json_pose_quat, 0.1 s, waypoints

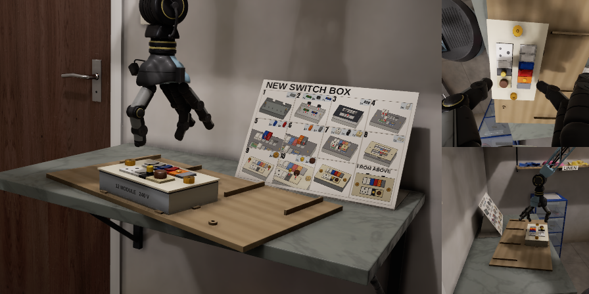R 610 -299 159, 1 0 -100, 97 -23 1, 91, tips 0 -60 176, 30 122 159, 0 55 178, -30 124 157. Camera -355 -970 374, 86 46 -20, 48 -88 4
{"arm": {"position": [0.610, -0.299, 0.159], "rotation": [0.003, 0.783, 0.621, 0.005], "gripper": 0.091, "thumb": [0.000, -0.060, 0.176], "index": [0.030, 0.122, 0.159], "middle": [0.000, 0.055, 0.178], "ring": [-0.030, 0.124, 0.157]}}

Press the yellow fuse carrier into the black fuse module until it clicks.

{"arm": {"position": [0.600, -0.294, 0.190], "rotation": [0.002, 0.784, 0.621, 0.005], "thumb": [0.000, -0.058, 0.176], "index": [0.030, 0.126, 0.156], "middle": [0.000, 0.056, 0.178]}}
